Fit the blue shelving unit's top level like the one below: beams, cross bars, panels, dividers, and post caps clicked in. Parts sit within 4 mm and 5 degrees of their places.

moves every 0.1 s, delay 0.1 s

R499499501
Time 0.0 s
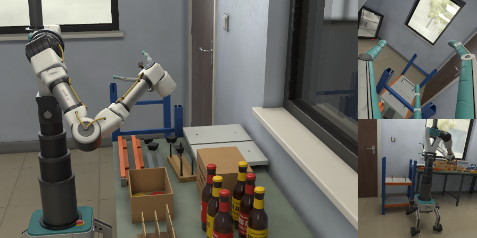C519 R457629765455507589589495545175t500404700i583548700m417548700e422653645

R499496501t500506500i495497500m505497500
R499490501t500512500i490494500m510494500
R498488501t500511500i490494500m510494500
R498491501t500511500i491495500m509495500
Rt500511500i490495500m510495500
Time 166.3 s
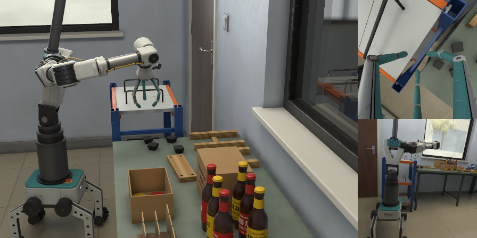C519 R465672789500597525520525405061t500463699i532519699m468518699e389618727

R500518483483500488500
R502530477490499497500
R504538472495499504500
R506543470498498509500
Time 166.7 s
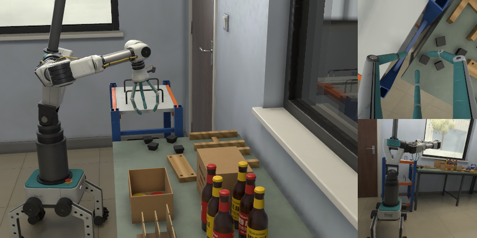C519 R466679781515599503522500402062t500463699i532519699m468518699e386618726

R506542472498498511500e510511502
R504534479498498509500e511505504
R502523486498499506500e510503504
R500511493
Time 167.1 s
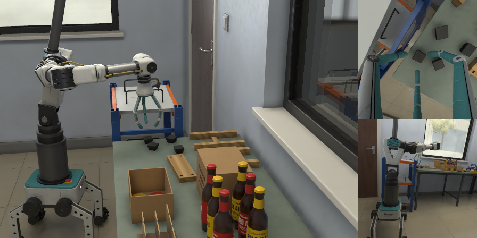C519 R468693771503600501524500403062t500463699i532519699m468518699e388621726

R499504498499500502500
hold
hold
hold
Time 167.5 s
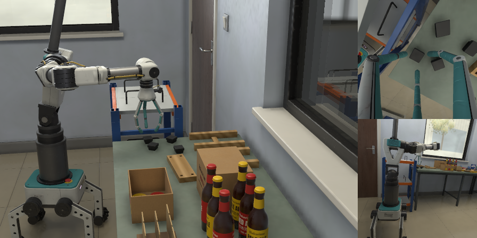C519 R468696769500600500524500403062t500463699i532519699m468518699e389622726

R499499501
R499503501
R499509501500500499500
R498519501
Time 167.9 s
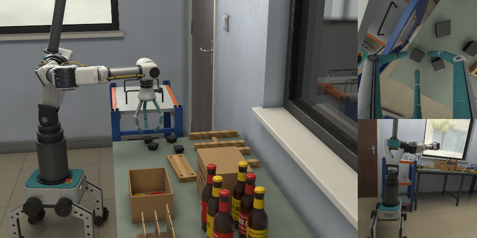C519 R468697769500600500524500403062t500463699i532519699m468518699e390622727

R498527500
R498528500
R498521500
R498512501
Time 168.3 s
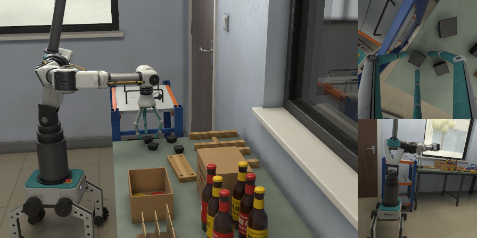C519 R467706769500600500524500403062t500463699i532519699m468518699e389624726

hold
R499501501
hold
Rt500505500i496498500m504498500
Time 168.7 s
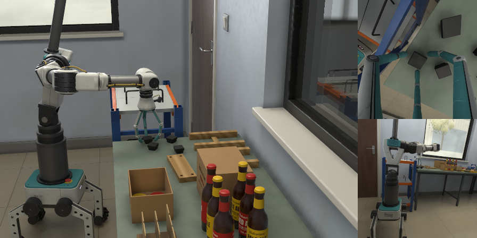C519 R467708769501600500524500403062t500463699i532519699m468518699e389626726

hold
Rt500505500i496498500m504498500
Rt500505500i496497500m504498500
Rt500501500i498499500m502499500
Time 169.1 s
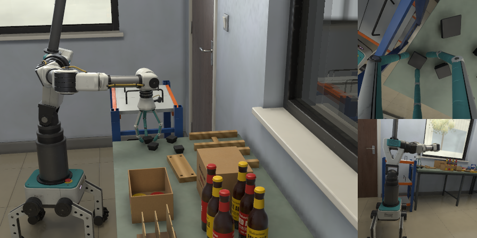C519 R467708769501600500524500403051t500469699i528516699m472516699e389626726

Rt500510498i488493497m513493497
Rt500501500i498499500m502499500
Rt500505499i492496498m507496498
Rt500520493i473485490m527485490
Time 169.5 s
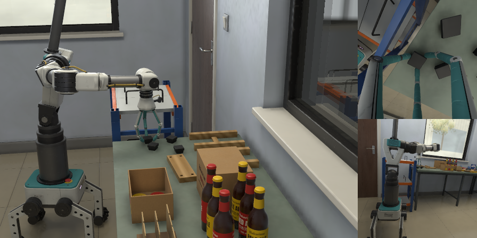C519 R467708769501600500524500403044t500473699i525514699m475514699e389626726

Rt500536486i454475478m545475478
Rt500539483i449471472m552472472
Rt500536485i449471472m551471472
Rt500533487i449472472m552472472
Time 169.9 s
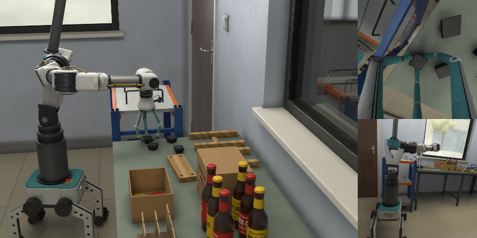C519 R467708769501600500524500403028t500488693i523508698m477508697e389626726

Rt500522492i445478471m554478472
Ri445479471
Rt500522492i444480471m554479471
Ri444481471m555480471
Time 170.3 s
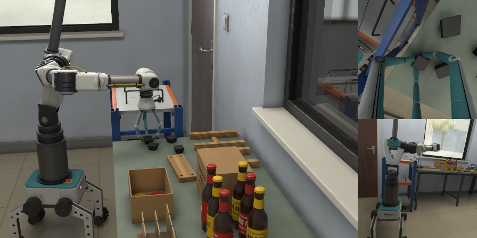C519 R467708769501600500524500403028t500487694i523508698m477508698e389626726

hold
R499498501t500520493i443480470m556480471
R499495501t500519493i443481470m557480470
R499489501
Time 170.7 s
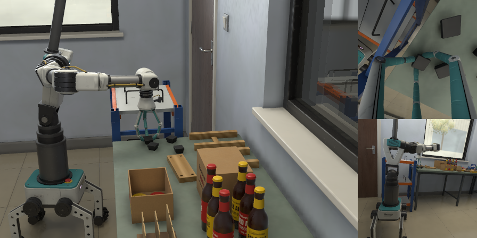C519 R467708769501600500525500403028t500488694i523509698m477509698e389626726

R499477504500500498500t500518493i443482470m556482471
R499466509499501497500
R500456518498501493500t500517494i443483471m557483471e496484501
R500449527497501489500t500516495m557484471
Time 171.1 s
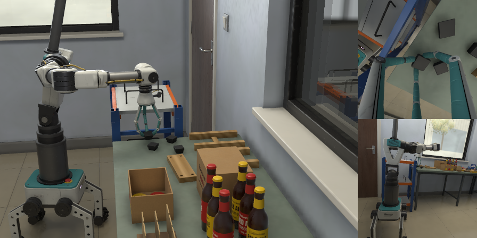C519 R467700770503600500524499403028t500488694i523509698m477509698e389624726

R500447536497502485500
R500447543497502482500t500515496i444484472m556485472
R501448547499502481500t500514496
R501449549500502480500i443485471m557485471
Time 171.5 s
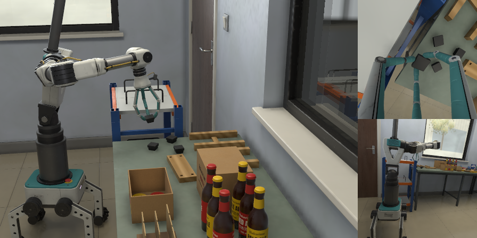C519 R469683782520598496521491403028t500488695i523510698m477510698e388618727

R500451550502502480500t500513495e502479508
R501453551503502480500t500512496m557486472
R502456553505501480500i443486471
R502459554506501480500t500511496i442486471m557487471
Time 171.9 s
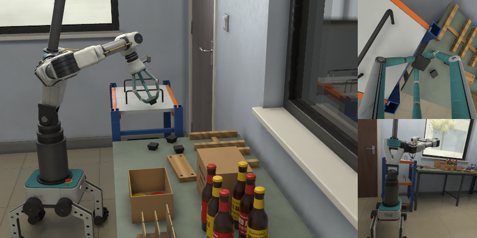C519 R471667798542591496516489402029t500488695i523510698m477510698e389610729

R502465556508500481500t500510497i442487471e508483512
R502471559510500481500e510483514
R503480561512500482500
R504488564513499483500
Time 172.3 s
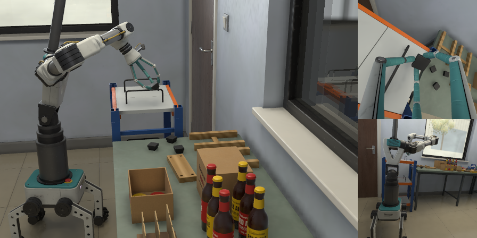C519 R474655818561579504514494401029t500487695i523510698m477510698e392603734

R505494566514498487500
R506498567514498492500e529490527
R507499568514498499500
R508499568512498504500
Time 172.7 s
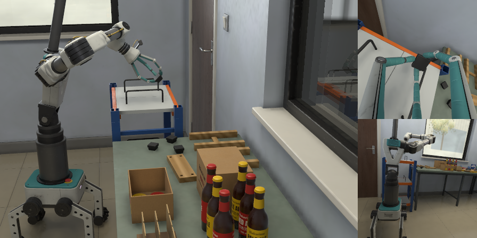C519 R477652840572568516515508401029t500487695i523510698m477510698e401599742

R509498569510498510500
R510498569507499515500e539493549
R511496570505499519500i442486471
R511496570502499521500t500510497
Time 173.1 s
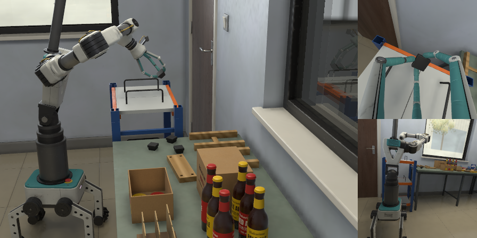C519 R480652863563574525514520403029t500487695i523510698m477510698e414595757

R512499570499500524500
R512505568496501525500
R512513567494501526500
R511520565492501526500
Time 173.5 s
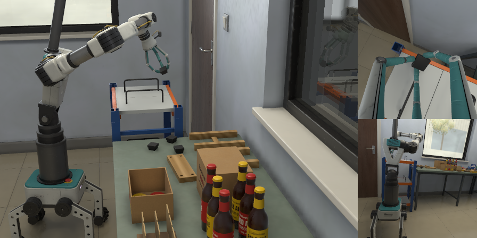C519 R483654886540589523508521403029t500487695i523510698m477510698e428594782

R511526562491502525500
R510530558490502523500
R508530548491502518500t500509497
R506526536493501513500
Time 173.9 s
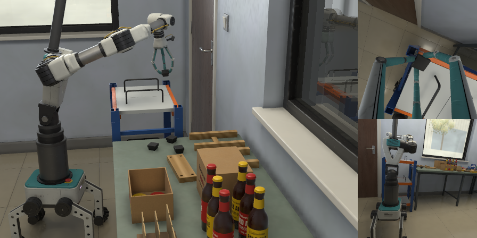C519 R485664906511599512501512401029t500487695i523510698m477510698e437602814

R503519522495501508500
R501512510
R500506504
hold
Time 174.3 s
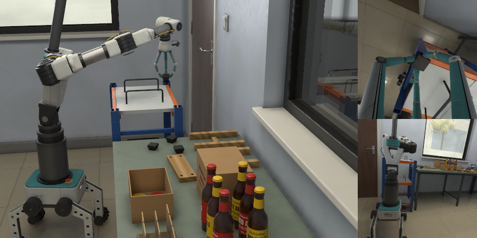C519 R486671913501600506499506400029t500487695i523510698m477510698e437609834

hold
hold
Rt500509498m558486471
Ri442486470
R498499500499499500500
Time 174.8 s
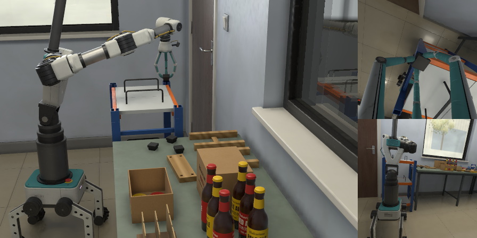C519 R486671913502600506499506400029t500487696i523510698m477510698e437610834

R498500501497498500500
R498501502495496500500
R499502503494495500500
R499502503493494500500
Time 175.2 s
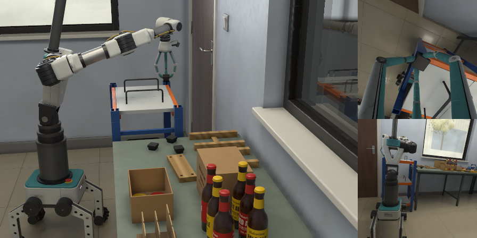C519 R486671913501600504501504400029t500487696i523509698m477510698e437610836

R499502503492493500500
R498503503492493499500
R498503503492493499500t500509497
R498505502494495499500
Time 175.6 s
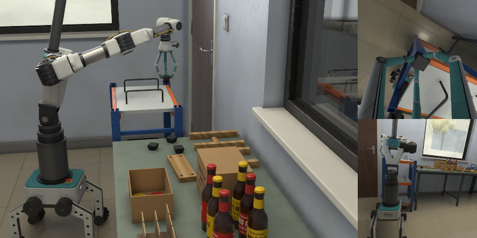C519 R486672914501600495508495400029t500487696i523509698m477510698e435611844

R499507501496497500500
R498511500
R498514500
R498516500
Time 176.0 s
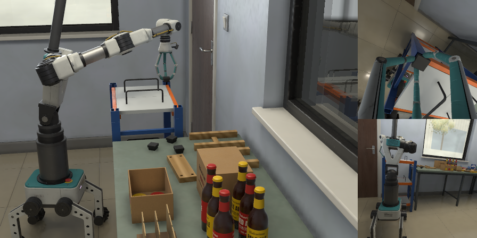C519 R486675914502599490513490401029t500487696i523509698m477510698e433612848

R499516500
R499517500
R499521500
R500521500t500526487i450475475m549475475
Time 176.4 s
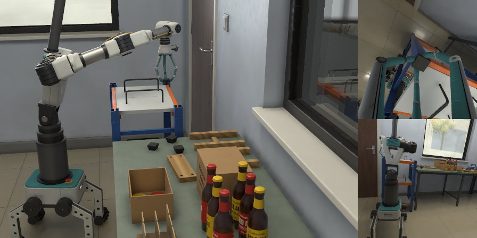C519 R486677914502599490513490401029t500487696i523509697m478510697e434613848

R500520500m548475476
Ri450476476
hold
Rt500520492
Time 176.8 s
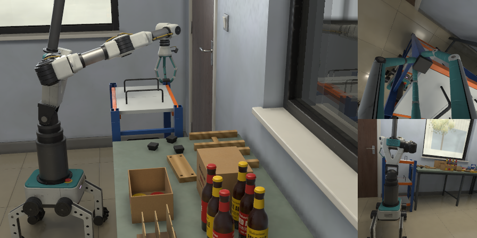C519 R486680915502600490513490401024t500492691i524503696m478503696e434615848

R500510497t500520492
R500509497
R500504498
R500499498t500515494i462484484m537485484
R500498498t500505498i486495496m513495496
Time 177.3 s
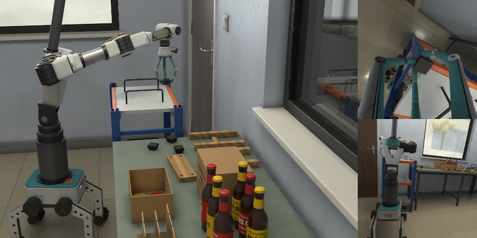C519 R486680915502599490513490401024t500492691i524503696m478503696e434615848

Rt500499500i501500500m500500501
Ri501501500m500501500
Rt500499500i501501500m500501500
Rt500499500i501502500m499502499
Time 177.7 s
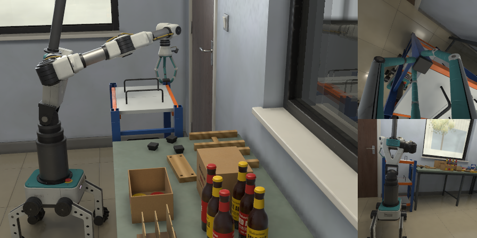C519 R486680914502599490513490401028t500489692i526503697m475503697e434615848

Rt500492502i504505501m497505500
Rt500482505i505509502m494510502
Rt500481506i503509502m495511503
Ri500507501m498507502
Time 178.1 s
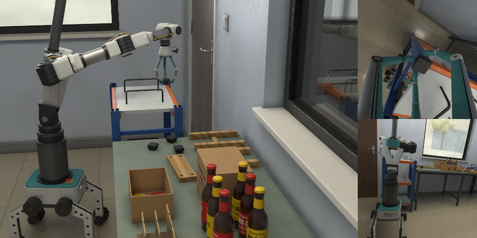C519 R486680914502599490513490401042t500479695i529509698m472510697e434615848

R498498500t500496502m501503501
R499495500t500499501i500502501
R499489500t500499501
R499479499501500499500i500501500
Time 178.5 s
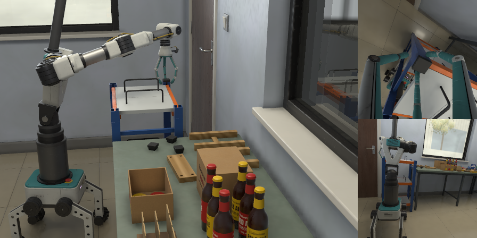C519 R486679914502599490513490401055t500467699i530516699m470517699e434614848

R498470496502500498500t500497500i502502500m498502500
R499463486505501495500t500497500m497502500
R499459475508503491500
R499460462512504486500t500499500i501501500e506461416
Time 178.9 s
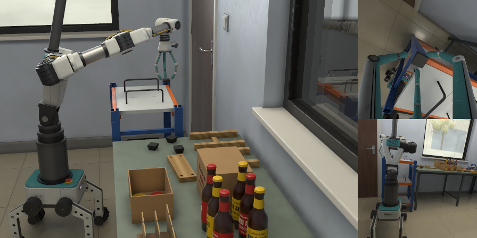C519 R486671913504600492513491401060t500464699i531518699m469518699e434609845

R498463452515505482500
R496468444518506479500
R496472437519507476500
R496479433518508475500
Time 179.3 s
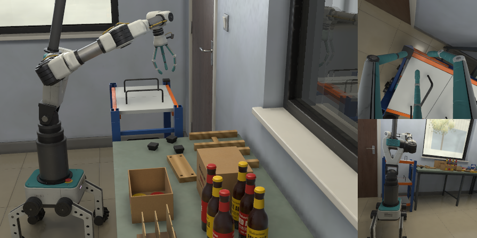C519 R488659900524597506507505400062t500463699i532518699m468519699e434596814

R496485431516508475500
R496492431513508477500e465498409
R498496431510509478500e462502419
R499499432507510481500e462505430
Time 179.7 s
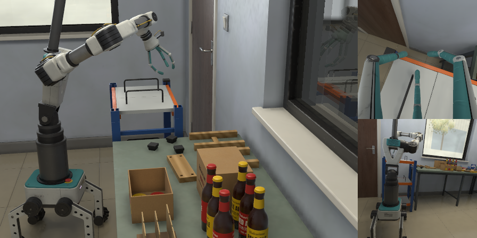C519 R489652877552583521502524403062t500463699i532519699m468519699e425592777

R500499433505510484500e464510439
R501498433502510489500e465511447
R502498432500511493500
R503499432498512498500
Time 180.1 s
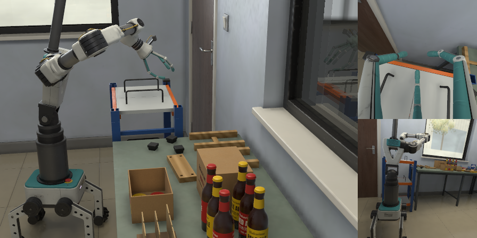C519 R490650854570569520497531405062t500463699i532519699m468519699e412594756

R504500433496512502500
R504504434495511507500e477514472
R505508435495511511500e480512477
R506514436496511515500e486514482
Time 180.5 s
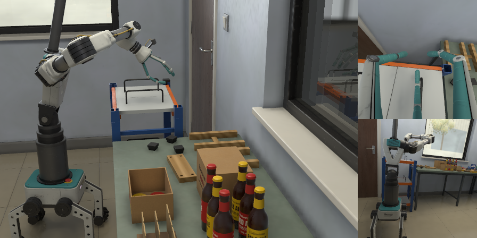C519 R492651830572569509484529405062t500463699i532519699m468519699e402598743

R507519437496511519500e491513486
R508522437498510523500
R508523437499510525500
R509523437501510527500
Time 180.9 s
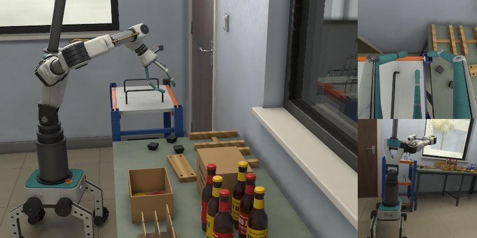C519 R493658807557582498468520407062t500463699i532519699m468519699e398602738

R509525437502510529500
R509529440503509529500
R508535446504508527500e522516511
R507543455504506523500
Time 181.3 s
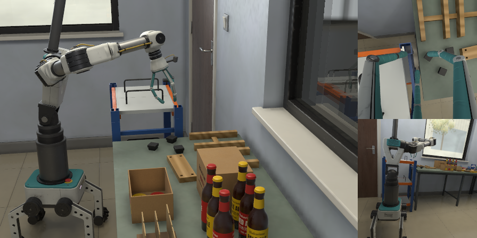C519 R494667785526596496453509412062t500463699i532519699m468519699e402608738

R505550465503505517500
R503552477502503511500
R501550487501502507500
R500541494
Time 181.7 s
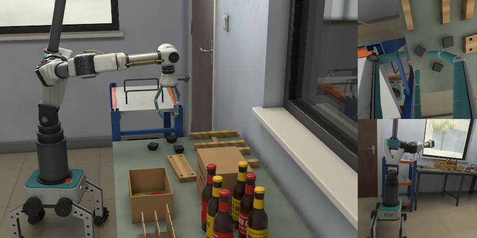C519 R495684772503600500446501416062t500463699i532519699m468519699e408614741

R500530499
R499517500
hold
hold
